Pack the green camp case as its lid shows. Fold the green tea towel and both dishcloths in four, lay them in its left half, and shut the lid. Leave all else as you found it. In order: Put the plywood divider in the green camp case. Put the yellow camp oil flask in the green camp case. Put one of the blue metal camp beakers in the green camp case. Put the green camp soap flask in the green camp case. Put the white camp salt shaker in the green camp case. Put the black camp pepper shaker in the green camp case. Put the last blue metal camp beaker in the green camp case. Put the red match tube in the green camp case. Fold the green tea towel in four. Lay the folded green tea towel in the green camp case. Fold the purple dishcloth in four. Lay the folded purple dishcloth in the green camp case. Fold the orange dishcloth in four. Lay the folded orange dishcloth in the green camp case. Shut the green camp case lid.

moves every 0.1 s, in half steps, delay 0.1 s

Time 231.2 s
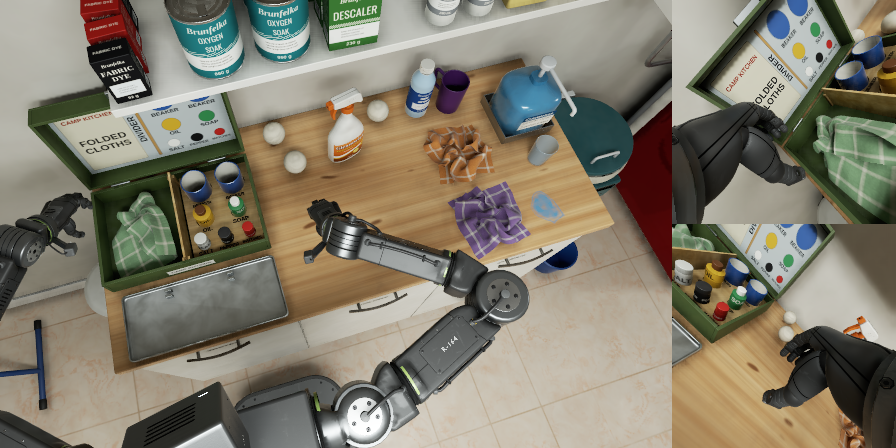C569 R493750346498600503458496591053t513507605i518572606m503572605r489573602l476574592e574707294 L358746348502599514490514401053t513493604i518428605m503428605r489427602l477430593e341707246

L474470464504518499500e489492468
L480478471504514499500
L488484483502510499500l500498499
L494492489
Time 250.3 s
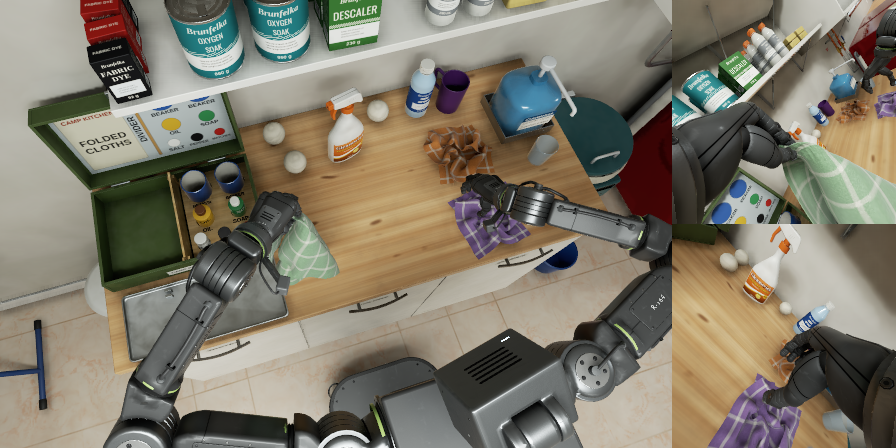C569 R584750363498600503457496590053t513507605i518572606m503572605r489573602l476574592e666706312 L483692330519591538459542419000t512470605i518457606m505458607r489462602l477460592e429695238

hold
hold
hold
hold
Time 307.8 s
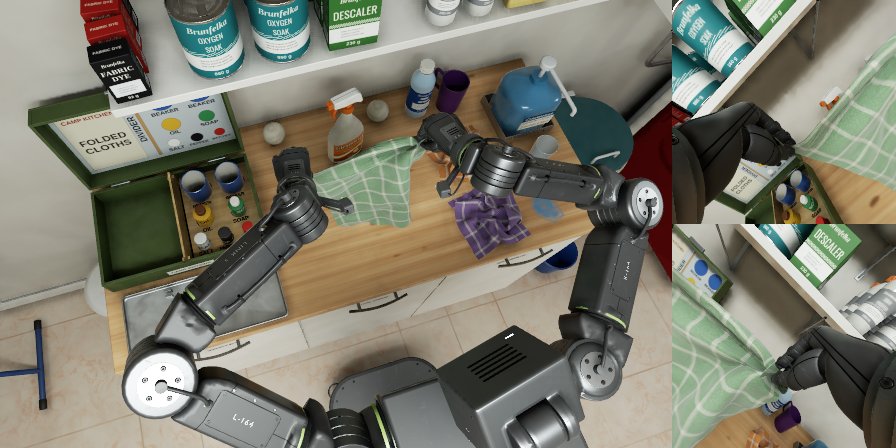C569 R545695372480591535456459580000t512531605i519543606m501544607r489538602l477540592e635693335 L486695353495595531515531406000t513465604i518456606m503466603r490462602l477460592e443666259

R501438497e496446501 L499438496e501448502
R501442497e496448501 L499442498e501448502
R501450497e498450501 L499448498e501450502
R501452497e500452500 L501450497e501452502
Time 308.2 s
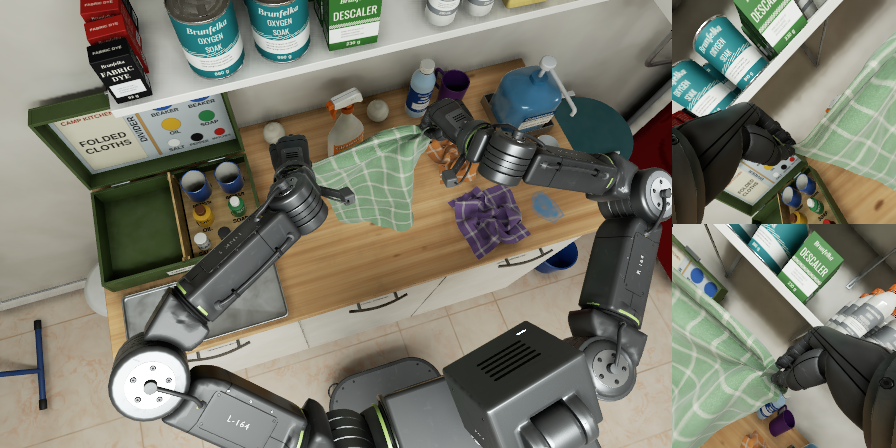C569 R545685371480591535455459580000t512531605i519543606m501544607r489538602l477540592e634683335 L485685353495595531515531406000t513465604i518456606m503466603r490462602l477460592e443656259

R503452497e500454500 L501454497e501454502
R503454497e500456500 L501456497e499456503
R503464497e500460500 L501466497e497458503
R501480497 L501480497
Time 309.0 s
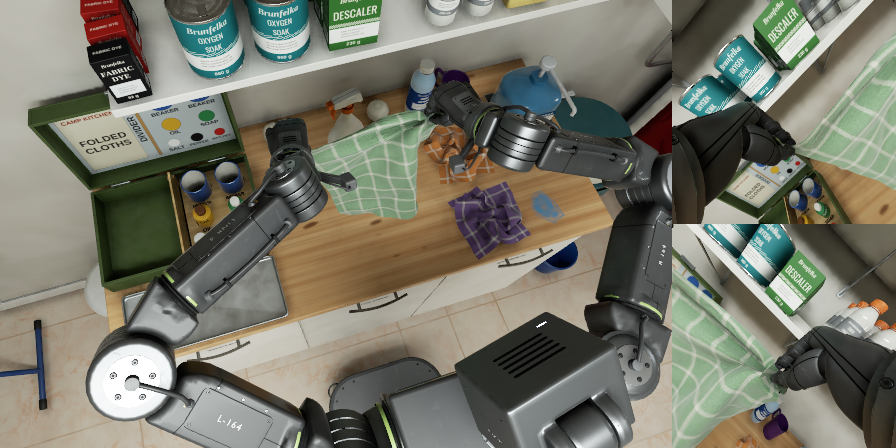C569 R545674371480591535456459580000t512531605i519543606m501544607r489538602l477540592e635672335 L485674353495595531515531406000t513465604i518456606m503466603r490462602l477460592e443644259

L501496496
hold
hold
hold
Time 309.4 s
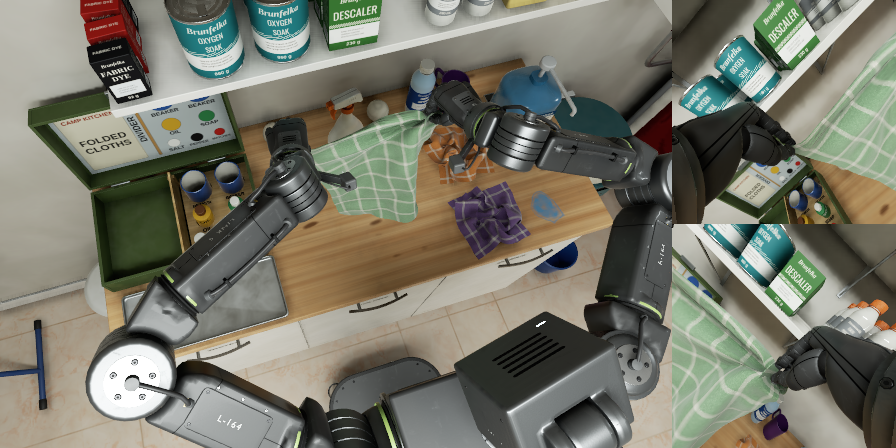C569 R545674371480591535456459580000t512531605i519543606m501544607r489538602l477540592e635672335 L485674353495595531515531406000t513465604i518456606m503466603r490462602l477460592e443644259

hold
hold
R501500497
R501508496500506500500
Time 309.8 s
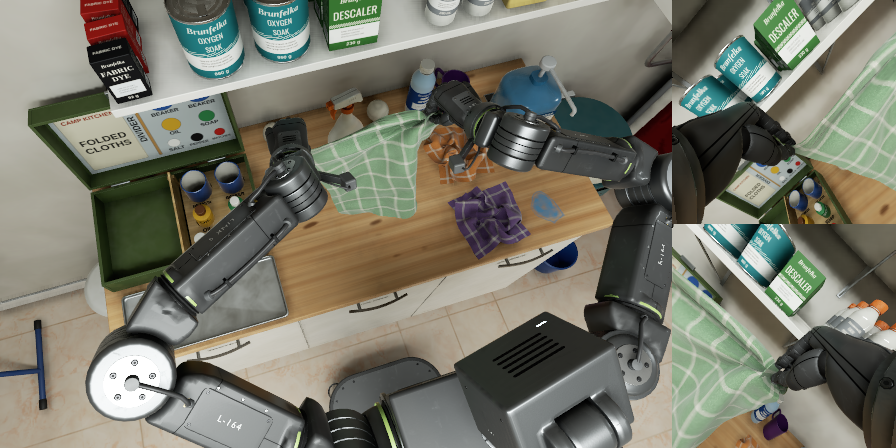C569 R545674371480591535456459580000t512531605i519543606m501544607r489538602l477540592e635672335 L485674353495595531515531406000t513465604i518456606m503466603r490462602l477460592e443644259

R499520496500512500500e494494502
R494534496500518500500e489472499
R492544494500522500500e492456496
R492550494502526499500e484442495
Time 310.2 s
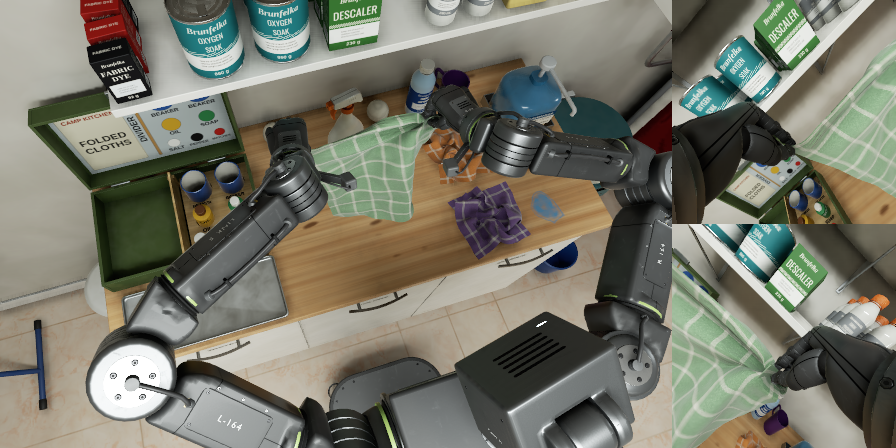C569 R544678371482591536460459582000t512531605i519543606m501544607r489538602l477540592e634670335 L486674353495595531515531406000t513465604i518456606m503466603r490462602l477460592e443644259

R494550494501526497500e477434493
R494546494499524498500e470434493
R496540495500522500500e468440492
R496532495500518500500e471454495
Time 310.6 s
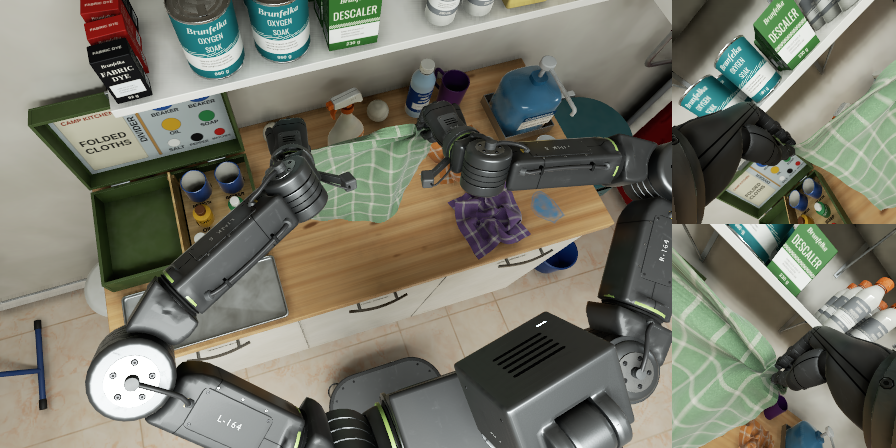C569 R543687371488591539473459587000t512531605i519543606m501544607r489538602l477540592e631660334 L485674353495595531515531406000t513465604i518456606m503466603r490462602l477460592e443644259

R499522496500512500500e475466495
R501512497500508500500m503489494e484480497
hold
hold
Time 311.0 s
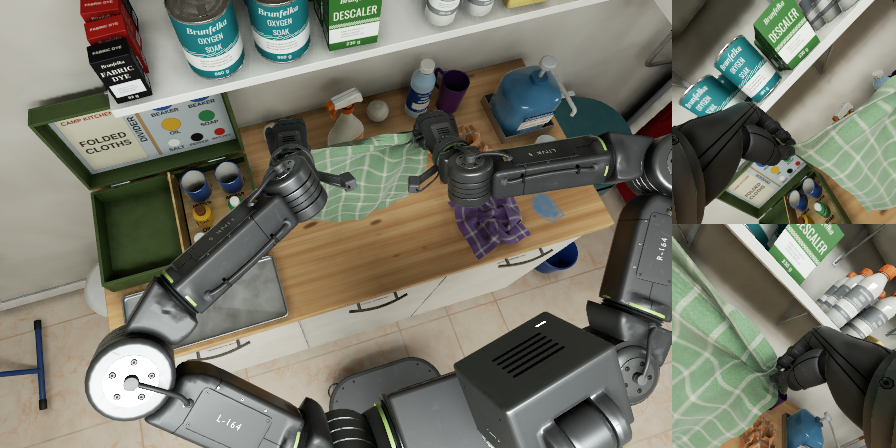C569 R542691370491591540481459589000t512531605i519542606m502544607r489538602l477540592e627653332 L485674353495595531515531406000t513464604i518456606m503466603r490462602l477460592e443644259

hold
hold
hold
hold
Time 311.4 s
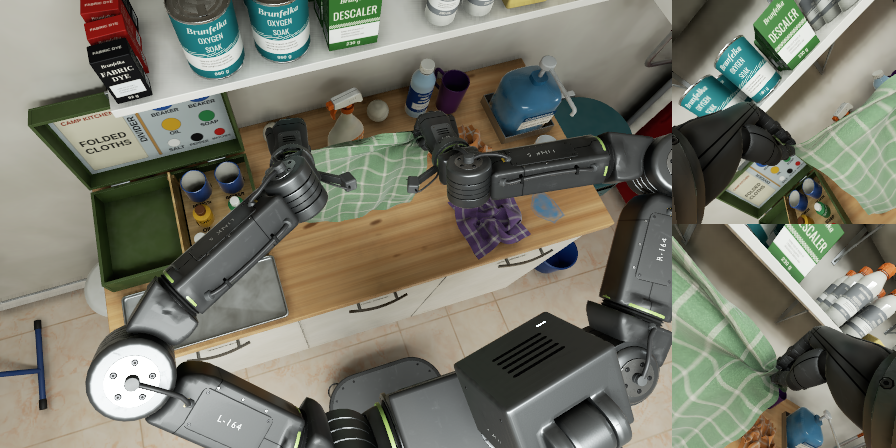C569 R542692370491591540481459589000t512531605i519542606m504545607r489538602l477540592e626652332 L485674353495595531515531406000t513464604i518456606m503466603r490462602l477460592e443644259

hold
hold
hold
hold
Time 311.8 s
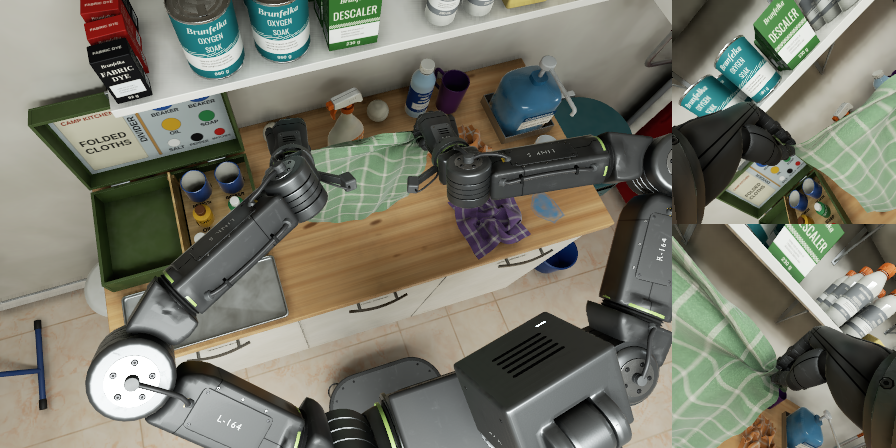C569 R542692371491591540481459589000t512531605i519542606m504545607r489538602l477540592e626652332 L485674353495595531515531406000t513464604i518456606m503466603r490462602l477460592e443644259

hold
hold
hold
hold
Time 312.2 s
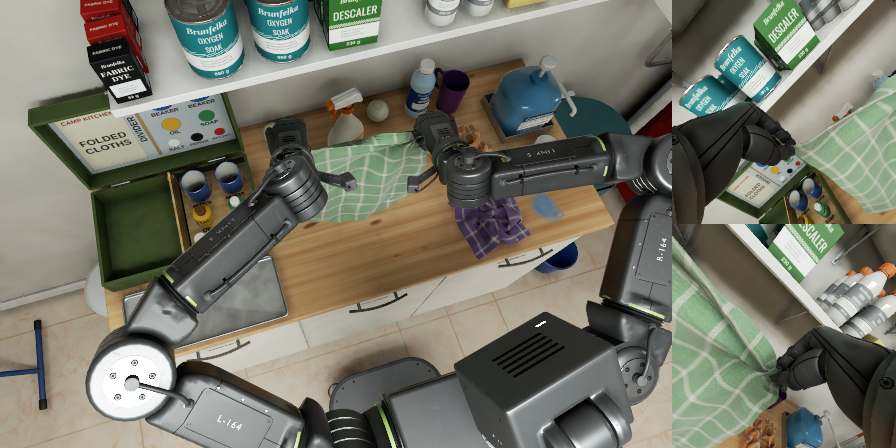C569 R542692371491591540481459589000t512531605i519542606m504545607r489538602l477540592e626652332 L485674353495595531515531406000t513464604i518456606m503466603r490462602l477460592e443644259

hold
hold
hold
hold
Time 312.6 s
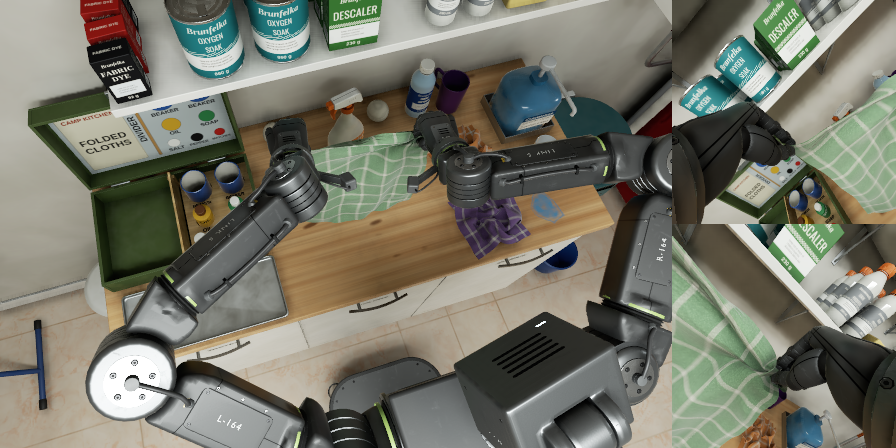C569 R542692370491591540481459589000t512531605i519542606m504545607r489538602l477540592e626652332 L485674353495595531515531406000t513464604i518456606m503466603r490462602l477460592e443644259

hold
hold
hold
hold
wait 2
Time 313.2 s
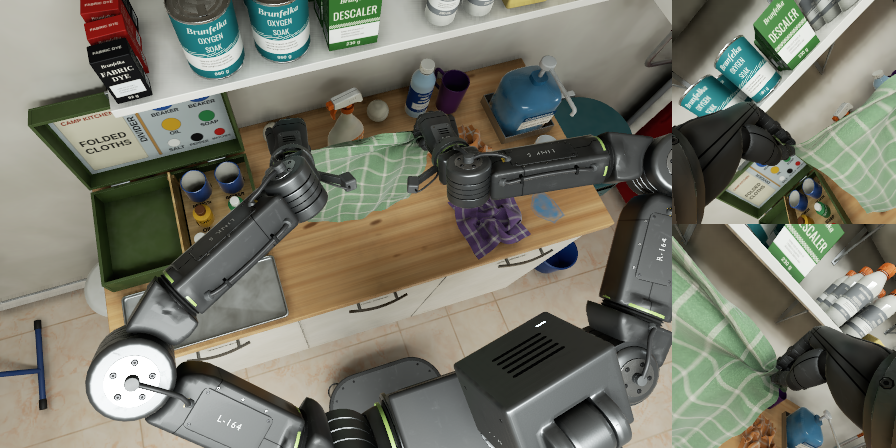C569 R542692370491591540481459589000t512531605i519542606m504545607r489538602l477540592e626652332 L485674353495595531515531406000t513464604i518456606m503466603r490462602l477460592e443644259

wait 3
R498510507502496499500e496500501 L498508507506500500500
R494522519504494501500e496508506 L495520516511500503500
R490538533509492501500e493520511 L490536528518500503500
R487548542509490501500 L489546537520500504500
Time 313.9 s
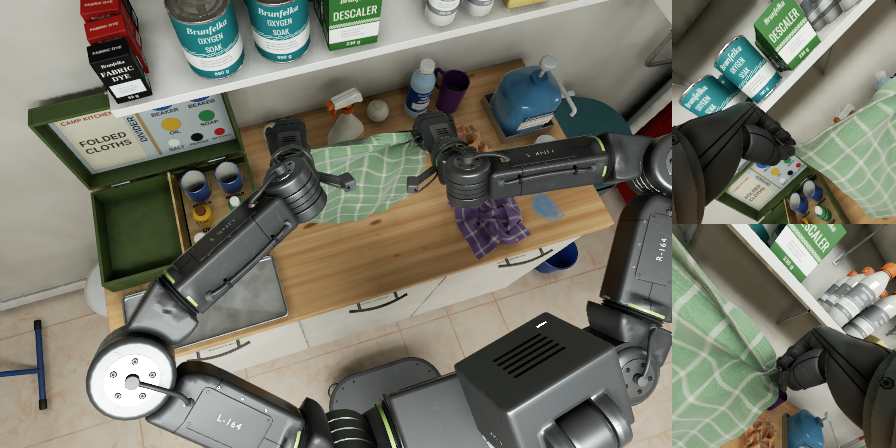C569 R541693372491591541480458589000t512531605i519542606m504545607r489538602l477540592e626652332 L485675355494594533515534407000t513464604i518456606m503466603r490462602l477460592e442645259

R484554547511490503500 L487550544524500503500
R483552550511490503500 L486548547524500503500
R482546554514490504500 L485542549522500503500
R481538557514492504500 L483536552520500504500
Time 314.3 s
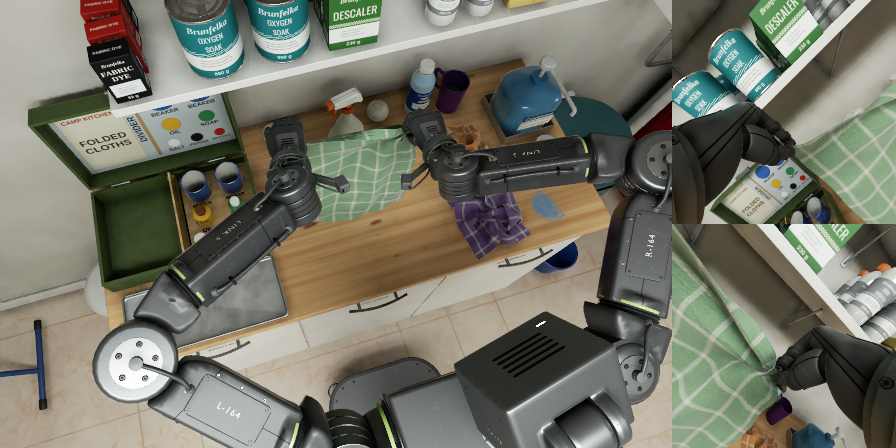C569 R538702380487588546476453585000t512531605i519542606m504544607r489538602l477540592e624658335 L483684363493589545514546412000t513465604i518456606m503466603r490462602l477460592e441651263

R482532561514492504500e479534513 L483530556518500503500
R483530563512494504500e475532513 L483526558515500501500e510528537
R484536554512494504500e477534512 L485532549511500503500e509528535
R488542542509494503500 L489540537509500501500e508530531
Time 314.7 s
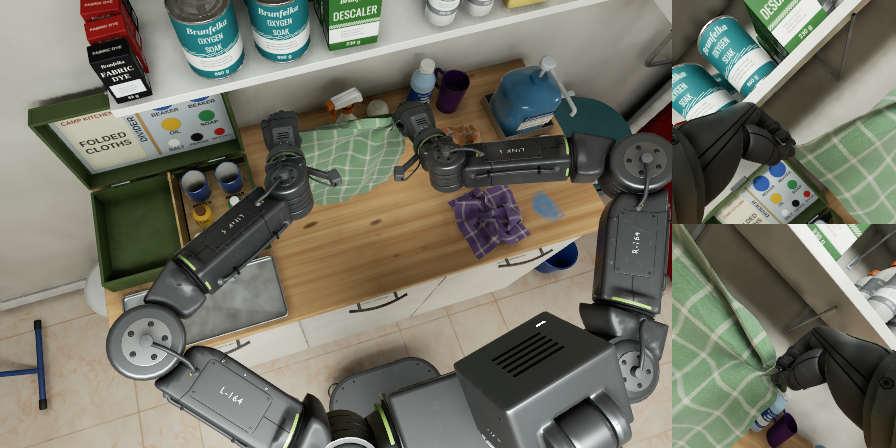C569 R535708391483584552473446580000t512531605i519543606m504544607r489538602l477540592e621664337 L479689373491584554513555417000t513465604i518456606m503466603r490462602l477460592e441657269

R494548521504494501500 L495548516e503532522
R499552504500494500500 L500550500502500499500
R503550491498494501500 L504550486498500501500
R507550483497494499500 L506550479
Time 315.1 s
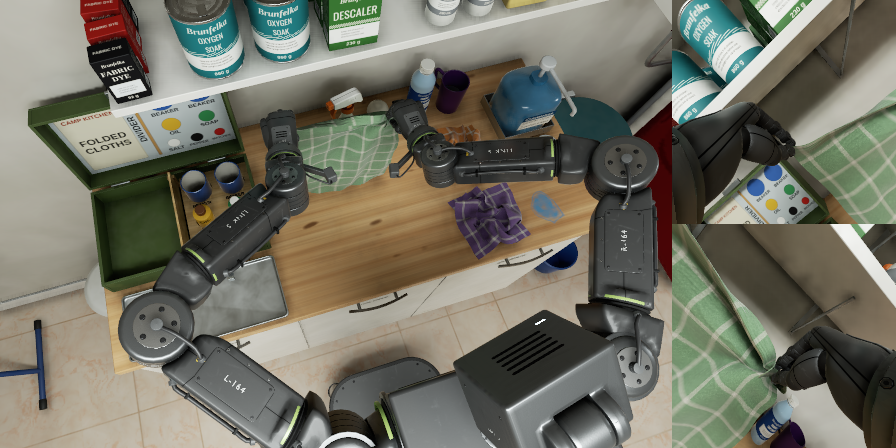C569 R533716397481582554471443577000t512531605i519543606m504544607r489538602l477540592e619670339 L478697378491582557513558419000t513465604i518456606m503466603r490462602l477460592e442662272

R509550476497494499500 L510552472496500499500
R512552471497496499500 L510552467496500499500
R513552464496496499500e506524500 L513554458494500500500e491520492
R513552456 L514554453494500500500e491518490
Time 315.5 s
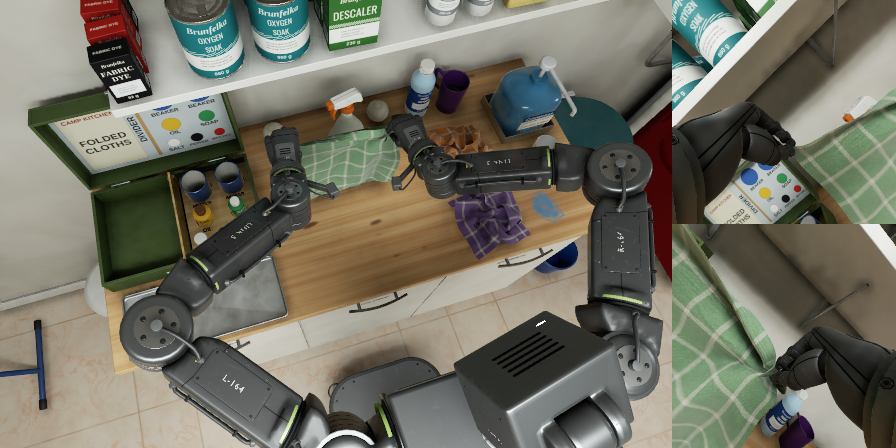C569 R534725394479583552468444577000t512531605i519543606m504544607r489538602l477540592e621675339 L479707374491583555513556418000t513465604i518456606m503466603r490462602l477460592e440667272

R513548451497498499500 L517552448493500498500e490518489
R515548449497498499500 L518552446493500498500e491522490
R517550450495498497500 L518552446493500498500e491524490
R517550450 L516554446493500498500e490522489
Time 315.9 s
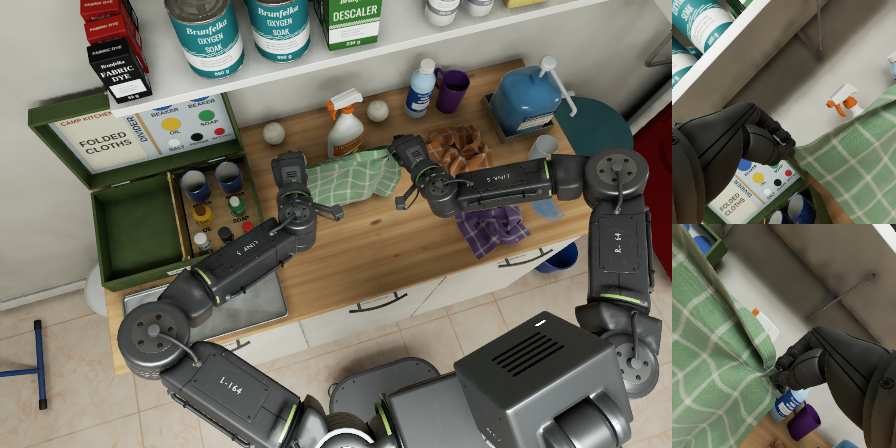C569 R536734386479584550467446577000t512531605i519543606m504544607r489538602l477540592e623679339 L482716366492585552514553416000t513465604i518456606m503466603r490462602l477460592e438670270

R515550451496498499500 L516554446493502498500
R515548451497496499500 L516552446494500500500
R515548451497496499500 L516552446492500501500
R515548451497498499500 L517552448492500501500
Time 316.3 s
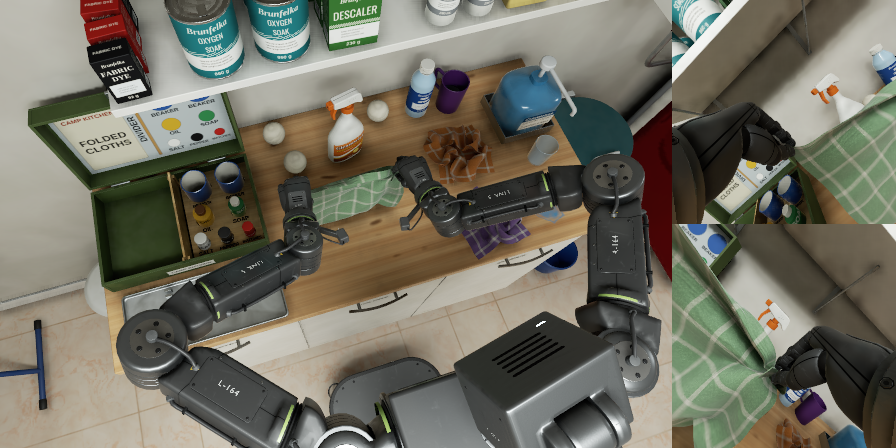C569 R539743377479585548465448578000t512531605i519543606m504544607r489538602l477540592e624684339 L484726356492587549514549414000t513464604i518456606m503466603r490462602l477460592e437675267

R515544455497498499500e501524497 L515548451493500498500
R512540460497498499500 L515542457495500497500
R510532467497498499500 L512532465496500499500
R509522476 L508524474
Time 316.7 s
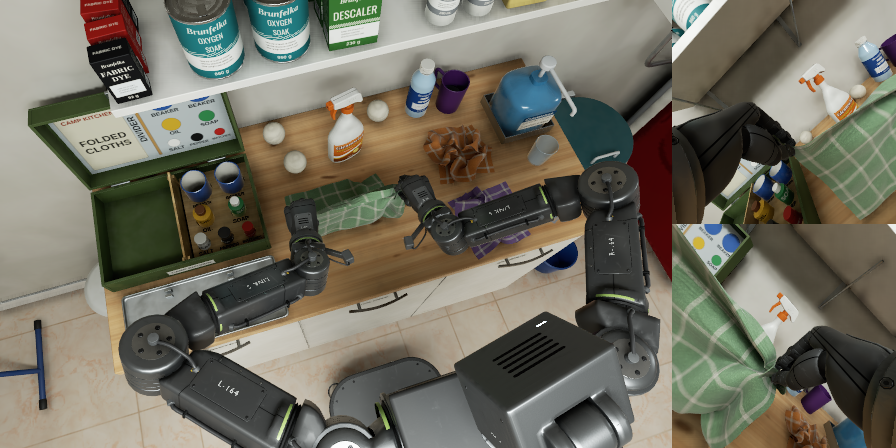C569 R541751369479586546463449578000t512531605i519543606m504544607r489538602l477540592e625689338 L487735348493589545514546412000t513464604i518456606m503466603r490462602l477460592e436679266

R506512485 L505512484
hold
R501500497
hold
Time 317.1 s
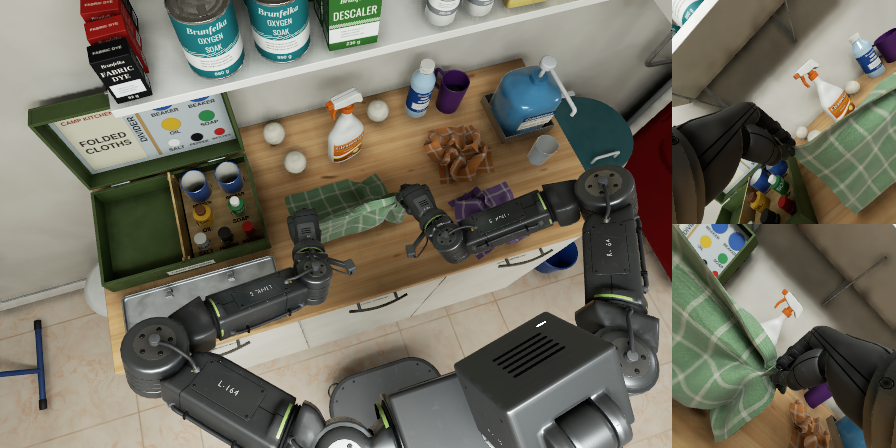C569 R542755366479587545463450578000t512531605i519543606m504544607r489538602l477540592e626691338 L488738345493590544514544412000t513464604i518456606m503466603r490462602l477460592e435681266

hold
hold
hold
R504498499
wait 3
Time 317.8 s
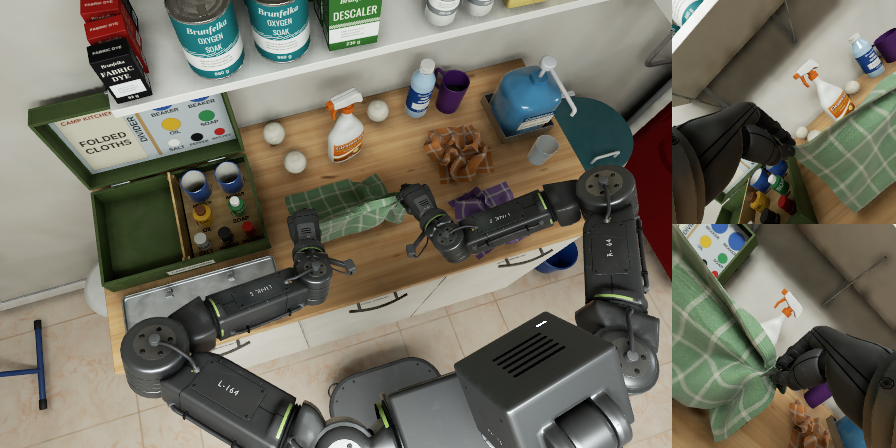C569 R542755367479587545463450578000t512531605i519543606m504544607r489538602l477540592e626691337 L488738345493590544514544411000t513464604i518456606m503466603r490462602l477460592e435681266

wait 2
R504508488 L504510488497500499500
R508518479497498499500 L507520477496500499500e501504502
R512528465 L512534460496500499500e500510500
R513536458497498499500e515540489 L516542453494500500500
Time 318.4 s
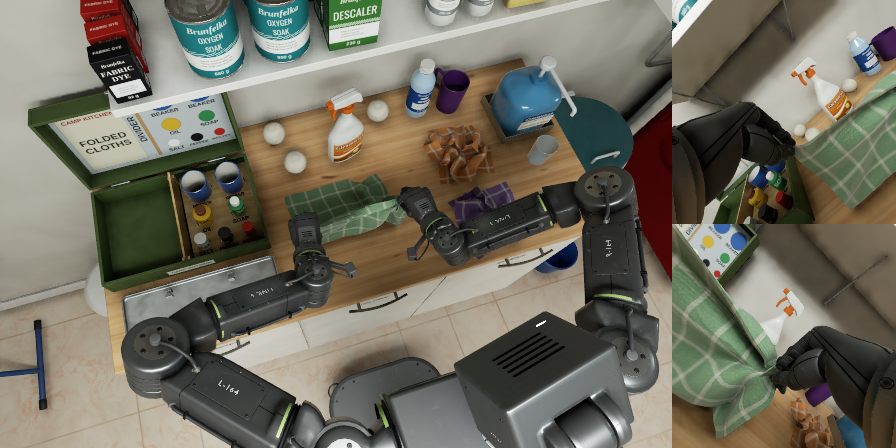C569 R543757365479587545462451578000t512531605i519543606m504544607r489538602l477540592e626692337 L489741342493590542514543411000t513464604i518456606m503466603r490462602l477460592e435682266

R514540453e522556482 L516548446493500498500
R515542451497498499500e524562477 L516548446491500499500
R515540451e524560475 L516548446491500499500
R515542451498498501500e522558472 L518548446491500499500e499540492
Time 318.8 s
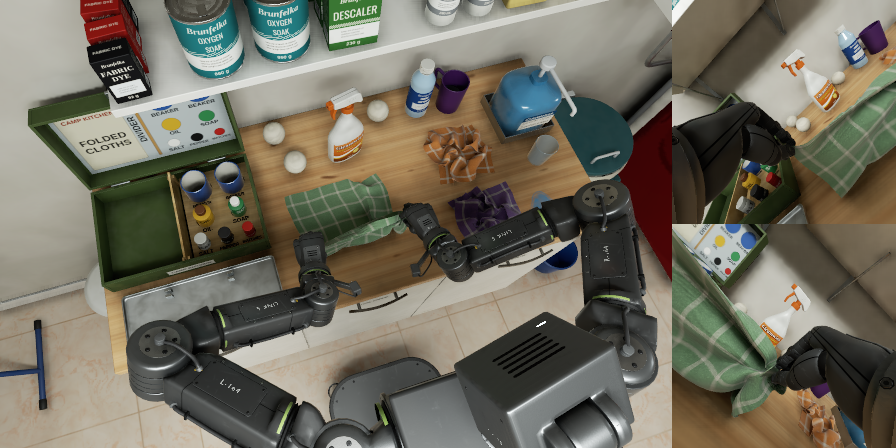C569 R545763357479588543461452579000t512531605i519543606m504544607r489538602l477540592e629700335 L491749334494592538515539409000t513464604i518456606m503466603r490462602l477460592e435685265

R513542451498496501500e522556470 L518550446493500498500e497550484
R514540453e521554468 L516550446493500498500e501548483
R513536458497498499500e521550468 L517550448491502499500e499550479
R511530463e517546469 L517550448489502499500e502546480
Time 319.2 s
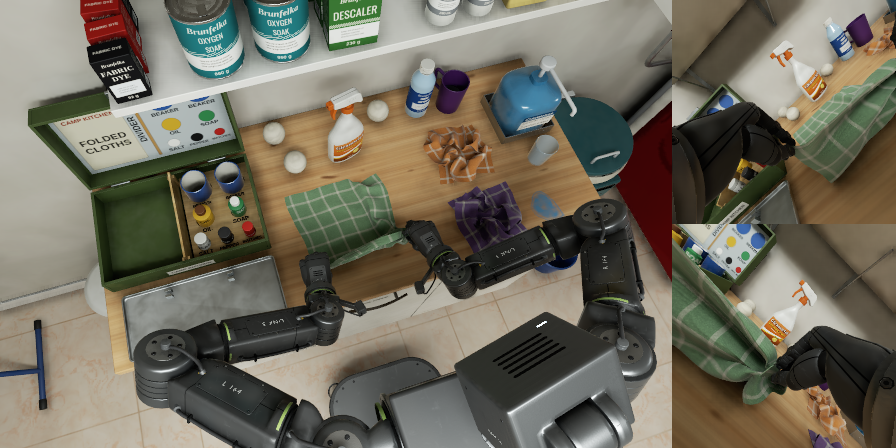C569 R548771348479588542460453579000t512531605i519543606m504544607r489538602l477540592e633710330 L494758324495594534515535407000t513464604i518455606m503466603r490462602l477460592e435693263

R510528467e517542469 L517550448489502497500e502544480
R511526469e517540467 L517550448489502497500e503544476
R511526469498500501500e517538467 L515550449489502497500
R511524469497500499500e516536465 L515550449489502499500
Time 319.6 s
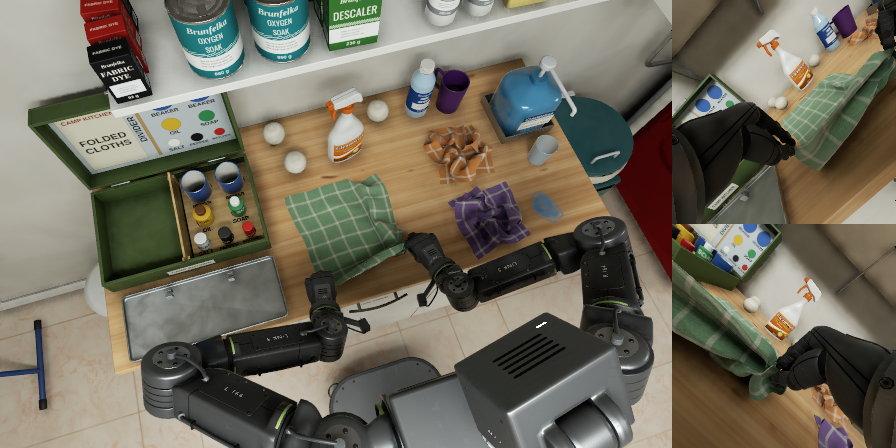C569 R549776343479589541459454579000t512531605i519543606m504544607r489538602l477540592e636718324 L497767315496596528514528405000t513464604i518455606m503466603r490462602l477460592e436701259

R508526468e514536466 L515550449489502499500e506540479
R509526470e513536464 L517552448489502499500e507542477
R509526470e513534462 L517552448489502497500
R509524470500500500500e515532461 L517550448489502497500e510536478
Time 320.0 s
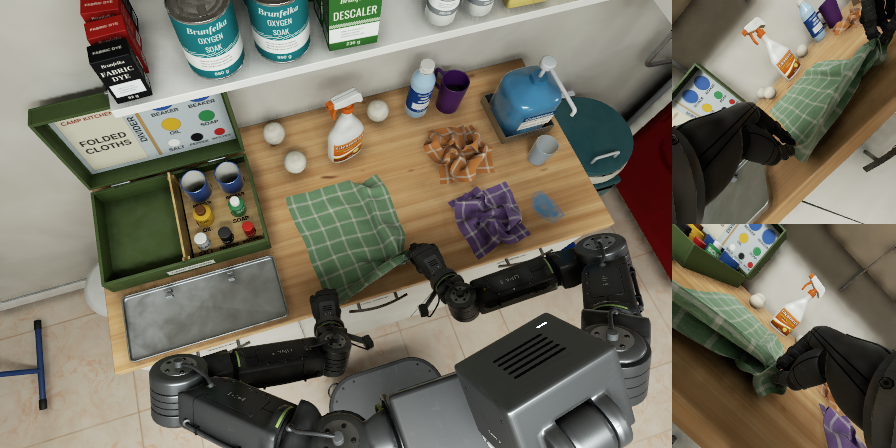C569 R551781337480589540459455579000t512531605i519543606m504544607r489538602l477540592e639725318 L500776306497598521513522403000t513464604i518455606m503466603r490462602l477460592e437708256

R510522472e512528465 L514546453489502499500e508534474
R509520476497500499500e510522472 L512540458491502499500
R508516480e507518477 L510532465494502500500
R506512485e506514481 L508524474494500500500
